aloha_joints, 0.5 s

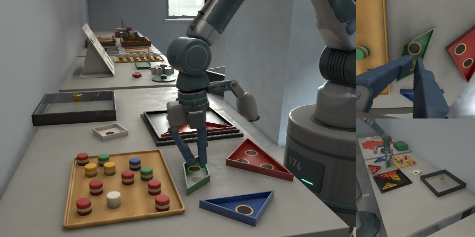R joints -2 32 109 3 45 -70, 521 30 40, -10 4 -99, -93 35 11, 9. Torso joints 106. Base. Camera 854 653 394, -38 -86 -33, -91 41 0
[-0.039, 0.558, 1.904, 0.060, 0.780, -1.219, 0.10, 0.106, 0.000, 0.000, 0.000]

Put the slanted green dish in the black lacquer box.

[-0.039, 0.598, 1.910, 0.062, 0.736, -1.223, 0.24, 0.106, 0.000, 0.000, 0.000]
